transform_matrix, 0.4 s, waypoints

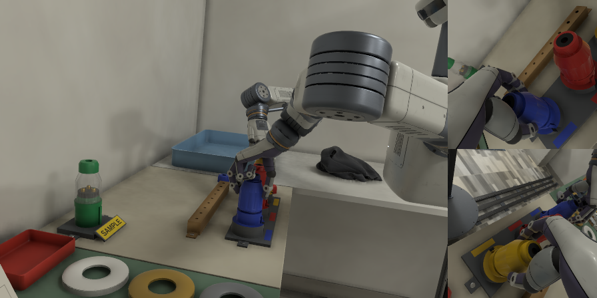R 450 -145 893, 1 -1 -100, -40 92 -1, 50, tips 14 14 124, 24 80 125, 6 79 125, -10 40 59, -21 40 53. L 451 93 892, -1 1 -100, -94 33 1, 50, tips 16 -14 124, 24 -78 125, 6 -79 125, -10 -40 59, -21 -40 54. Camera 374 938 1171, 17 -96 -21, -98 -20 9
right matrix: -0.918 -0.397 0.009 0.450 -0.397 0.918 -0.009 -0.145 -0.005 -0.012 -1.000 0.893; gripper: 0.050; thumb: 0.014 0.014 0.124; index: 0.024 0.080 0.125; middle: 0.006 0.079 0.125; ring: -0.010 0.040 0.059; little: -0.021 0.040 0.053
left matrix: -0.331 -0.944 -0.009 0.451 -0.944 0.331 0.012 0.093 -0.008 0.013 -1.000 0.892; gripper: 0.050; thumb: 0.016 -0.014 0.124; index: 0.024 -0.078 0.125; middle: 0.006 -0.079 0.125; ring: -0.010 -0.040 0.059; little: -0.021 -0.040 0.054

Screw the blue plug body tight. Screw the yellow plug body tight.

right matrix: -0.967 0.256 0.007 0.450 0.256 0.967 0.002 -0.146 -0.006 0.004 -1.000 0.893; gripper: 0.036; thumb: 0.018 0.025 0.123; index: 0.023 0.074 0.125; middle: 0.006 0.073 0.124; ring: -0.011 0.042 0.057; little: -0.021 0.041 0.052
left matrix: -0.841 -0.540 -0.001 0.452 -0.540 0.841 0.012 0.093 -0.005 0.011 -1.000 0.891; gripper: 0.036; thumb: 0.015 -0.023 0.123; index: 0.024 -0.073 0.125; middle: 0.006 -0.075 0.125; ring: -0.011 -0.042 0.057; little: -0.021 -0.041 0.052
